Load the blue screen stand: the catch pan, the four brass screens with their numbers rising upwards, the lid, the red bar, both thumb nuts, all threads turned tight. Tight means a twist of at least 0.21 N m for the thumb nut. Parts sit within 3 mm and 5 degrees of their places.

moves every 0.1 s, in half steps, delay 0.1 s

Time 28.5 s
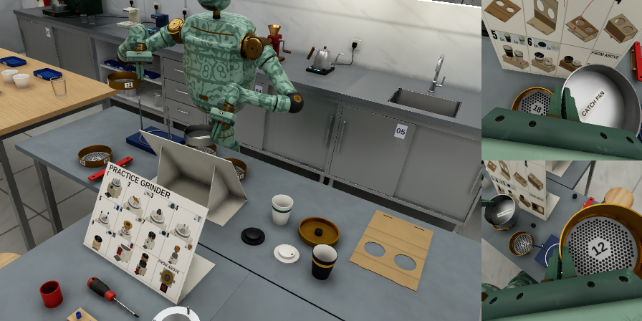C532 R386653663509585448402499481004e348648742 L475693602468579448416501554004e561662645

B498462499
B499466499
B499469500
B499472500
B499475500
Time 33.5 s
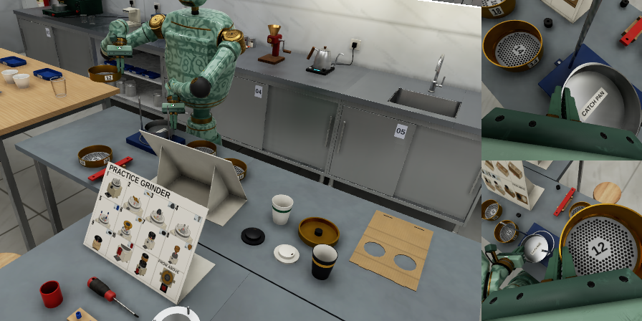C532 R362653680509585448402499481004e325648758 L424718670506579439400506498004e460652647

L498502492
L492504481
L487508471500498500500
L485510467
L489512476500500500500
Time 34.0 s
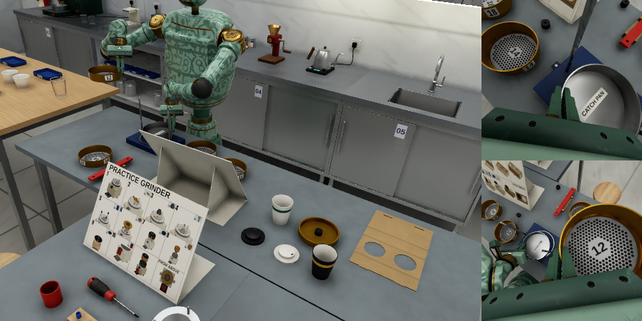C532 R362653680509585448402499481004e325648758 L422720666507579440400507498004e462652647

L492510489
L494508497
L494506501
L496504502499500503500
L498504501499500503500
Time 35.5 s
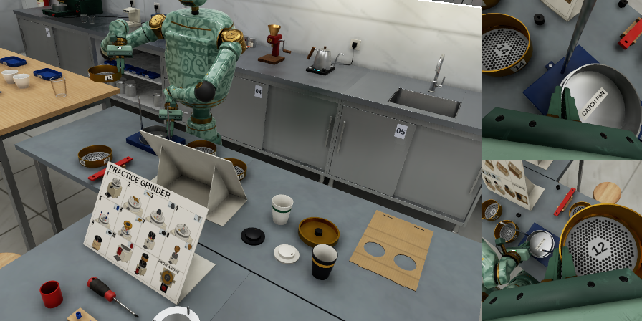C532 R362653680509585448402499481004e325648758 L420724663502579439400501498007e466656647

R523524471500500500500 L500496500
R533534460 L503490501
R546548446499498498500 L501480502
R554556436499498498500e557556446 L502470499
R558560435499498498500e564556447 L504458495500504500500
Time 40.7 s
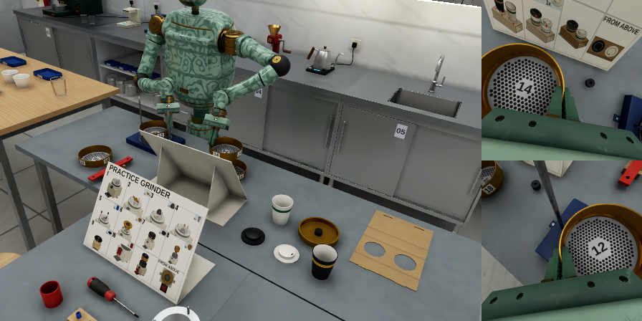C532 R419718668513585449403500476004e368685752 L477708614479585451408500539003e549621649

L561494503
L537490530
L515482544
L500480546
L493482538499500498500
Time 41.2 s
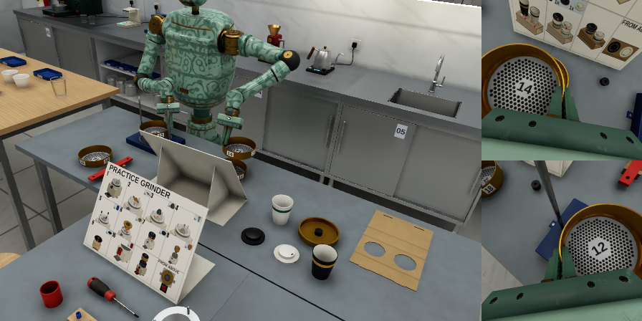C532 R419718668513585449403500476004e368685752 L490705616480584450408500539003e559619661

L494488522
hold
hold
hold
R500500500500500500518 L490502503500504500500
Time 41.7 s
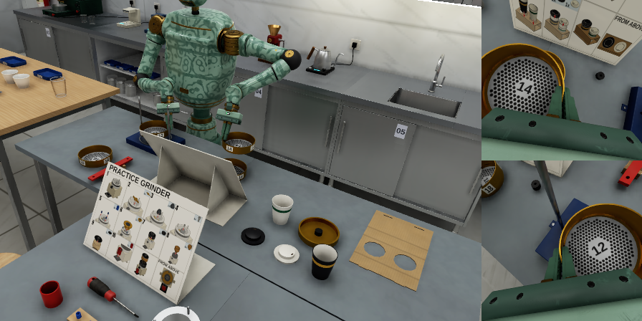C532 R419718668513585449403500476004e368685752 L489703621480584450408501538003e560619662

R500498500 L479504507500506500500
R500494500 L459510513499510498500
R500490500 L440514519499516498500
R500480500e506502499 L421520527499522498500
R500470500e507502496 L408520532500526500500
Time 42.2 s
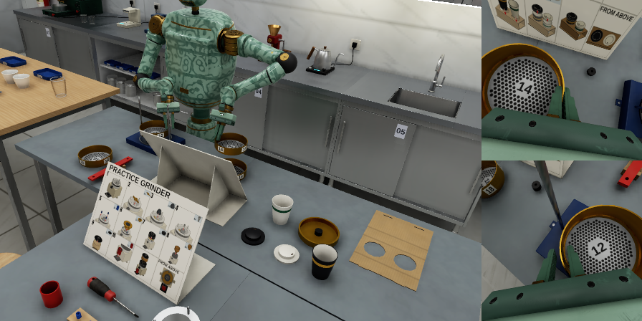C532 R419717668512585449403500476022e368685752 L479706624475584452412501547003e555620656

R497456499498502501500e506500490 L405520538500528500500
R491444491498504501500e504496482 L404516541500528500500
R481442478497506499500e502492474 L403514543500528500500
R468446463497508499508e498486467 L407514546500526500500
R450458445497508499500e488480461 L420512541499524498500
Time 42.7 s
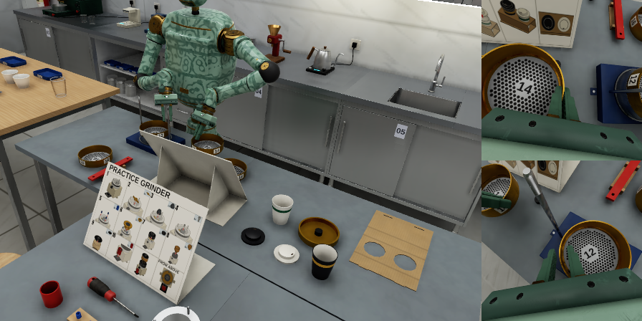C532 R417704665511584447402500479022e370685748 L453711634464584460426500568003e535627640

R435468431497510499500e478474460 L432506534499520498500
R427480424496512500500e475472461 L453504523500514500500
R420488420496512500500e475472466 L472502515500508500500
R419502426496510500500e475474475 L489500508
R415514432496510500500e476478481
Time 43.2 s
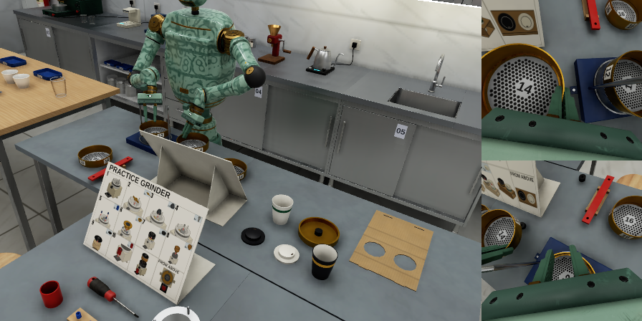C532 R398699646506583444401500488030e365678738 L440713641459585466436500577003e520631634

R412530438496512500500e479480486
R409540442496512500500e481484490 L500498500498502501500
R409544445494512501500e484482488
R408548448494510501500e489482483
R416546450494510501500
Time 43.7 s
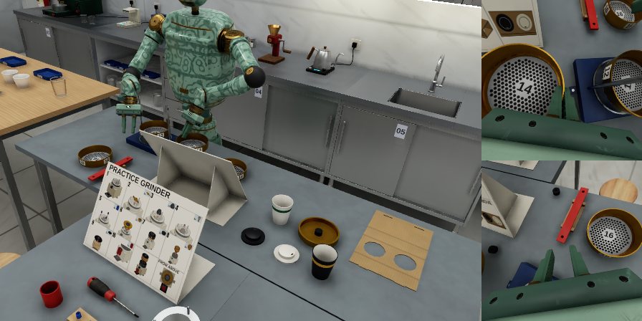C532 R373709629500581441400499499030e359671732 L439713641458584466437500577003e520631634

R426544456496510500500
R445538466
R463528477496504502500
R480518488
R494510497
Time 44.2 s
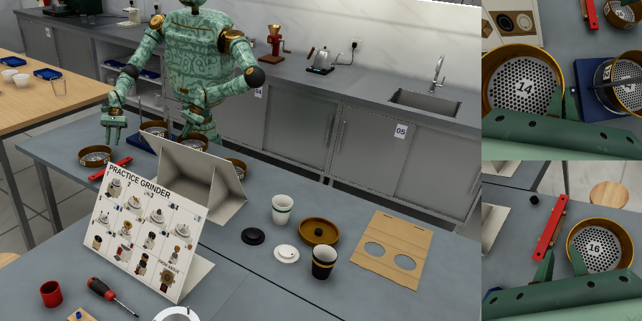C532 R360717620497579439400499504030e360667726 L439713641459584466437500577003e520631634

hold
hold
hold
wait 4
R497508499 L495490498
R495520496502502499500 L488478495
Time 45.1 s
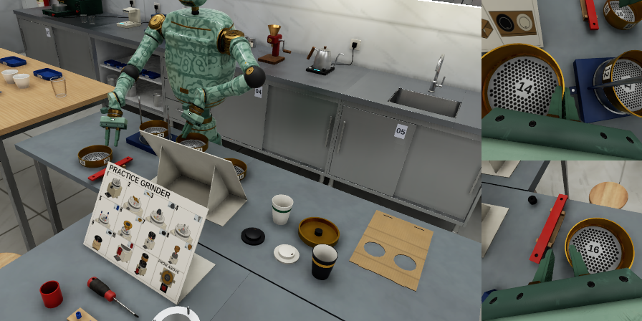C532 R360718620497579439400499504030e360667726 L439713641459584466437500577003e520631634

R494534489 L474460489499504498500
R493544488 L460444485500506500500
R496546493 L447428478500508500500
R499542498 L438416474500510500500
R500530500 L436410473500510500500
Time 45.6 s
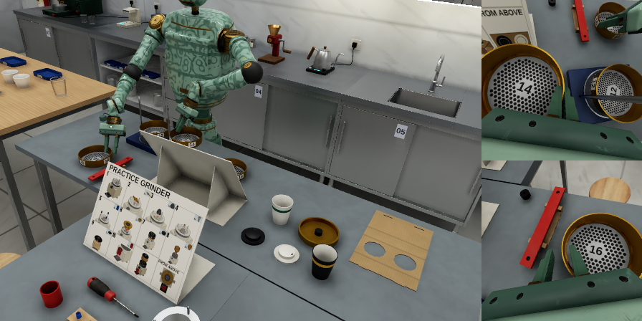C532 R358727618496580439400499505030e364665721 L431702637457585468439500579003e516624631

R500520500500500500470 L433406473500510500500
L434408474500510500500
R501502502 L434408474499510503500
L437416480499510503500
R501498502 L437426489500510500500
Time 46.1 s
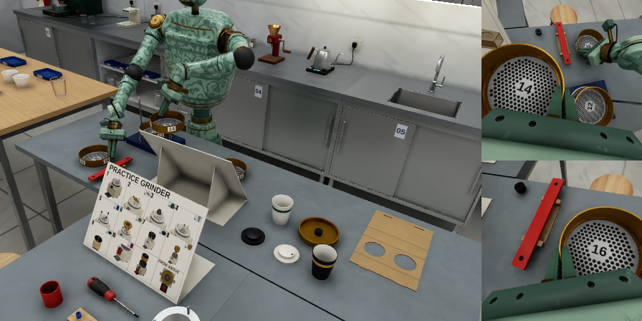C532 R358732618496579439400500505004e367665720 L414679630454585473446498584003e506609629

R500494500 L439450508500510500500
R500486500 L442476531498508501500
R499470503500502500500 L446506559498508501500
R497454506498506501500 L447528579500510500500
R487442518498510501500 L450540588501510502500
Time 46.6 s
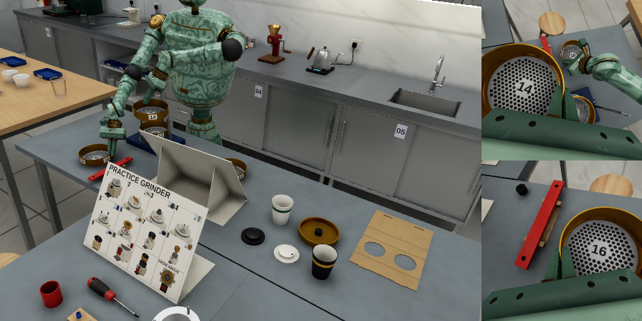C532 R358730618496580440400500506004e365665721 L398669635452585477454498589003e492603629

R478438530501514502500 L452546592501510502500
R468446549501520502500 L460550594500510500500
R460460565500522500500e472528561 L473552592500510500500
R450474580500524500500 L490556587500508500500
R443484588500524500500 L509560584503508501500
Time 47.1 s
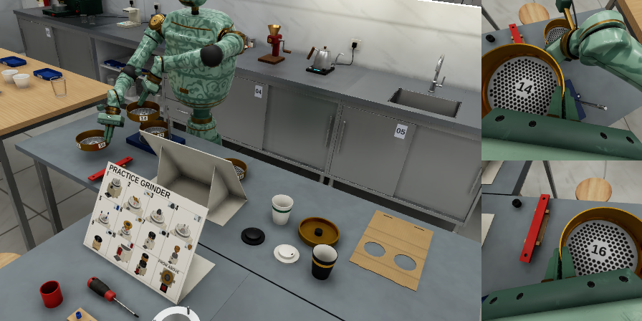C532 R352717628487580441402500521004e357670733 L386682658450585483462497592003e472611632

R440488591498526501500 L527566579501510502500
R440490594501526502500 L537568573500510500500
R440492591501524502500 L536558562500508500500
R439492590501524502500e481510574 L528546548
R445496580501522502500e487508564 L519532531502502499500
